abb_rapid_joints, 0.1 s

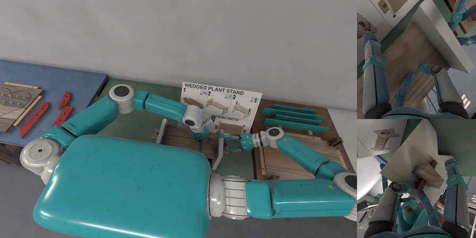R joints 19 97 -45 115 -28 53 -10, 311 -323 153, 0 83 -56, -100 2 2, 11, tips 0 -13 122, 75 0 122, 0 12 123, -76 0 122. L joints 91 -2 -79 79 -97 61 8, 317 -220 137, 0 -38 -92, -2 -92 38, 11, tips 0 12 123, 91 0 113, 0 -12 122, -96 0 108. Torso joints 481. Base. Camera -84 -133 878, 57 7 -82, 16 -99 2
T_ROB_R: MoveAbsJ [19.1,97.5,-44.7,115.2,-27.6,53.0,-9.8], vmax, fine, tool0;
T_ROB_R: g_MoveTo 11.4;
T_ROB_R: Set_thumb [0.0,-13.0,122.3];
T_ROB_R: Set_index [75.5,0.0,122.0];
T_ROB_R: Set_middle [0.0,11.7,123.3];
T_ROB_R: Set_ring [-75.7,0.0,122.1];
T_ROB_L: MoveAbsJ [91.4,-1.9,-78.9,78.8,-97.3,61.5,7.9], vmax, fine, tool0;
T_ROB_L: g_MoveTo 11.4;
T_ROB_L: Set_thumb [0.0,12.4,123.2];
T_ROB_L: Set_index [91.3,0.0,112.7];
T_ROB_L: Set_middle [0.0,-12.3,121.5];
T_ROB_L: Set_ring [-96.3,0.0,108.4];
Set_torso [480.8];
Set_base [0.0,0.0,0.0];

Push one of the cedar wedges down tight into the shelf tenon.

T_ROB_R: MoveAbsJ [19.1,97.4,-44.8,115.0,-27.8,53.1,-9.6], vmax, fine, tool0;
T_ROB_R: g_MoveTo 23.0;
T_ROB_R: Set_thumb [0.0,-18.1,122.8];
T_ROB_R: Set_index [84.5,0.0,117.5];
T_ROB_R: Set_middle [0.0,19.2,122.9];
T_ROB_R: Set_ring [-84.7,0.0,117.1];
T_ROB_L: MoveAbsJ [90.8,-1.9,-79.6,78.8,-97.5,61.4,7.9], vmax, fine, tool0;
T_ROB_L: g_MoveTo 54.3;
T_ROB_L: Set_thumb [0.0,12.5,123.2];
T_ROB_L: Set_index [95.1,0.0,109.1];
T_ROB_L: Set_middle [0.0,-54.8,128.0];
T_ROB_L: Set_ring [-96.7,0.0,108.6];
